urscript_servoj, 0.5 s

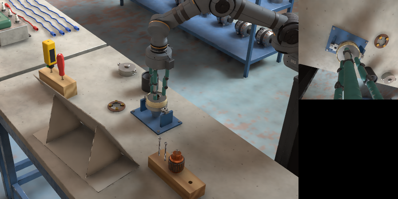R joints 15 21 61 63 -18 67 -120, 599 -327 928, 0 0 -100, 91 -41 0, 40. Torso joints 835. Base. Camera 1571 839 1953, -51 -64 -57, -79 61 2
servoj([0.2681, 0.3655, 1.0604, 1.0911, -0.3191, 1.1641, -2.0948])
rq_move(175)
set_torso([0.835])
set_base([0.000, 0.000, 0.0000])

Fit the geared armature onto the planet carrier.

servoj([0.2311, 0.3799, 1.0275, 1.1234, -0.3094, 1.1520, -2.0279])
rq_move(98)
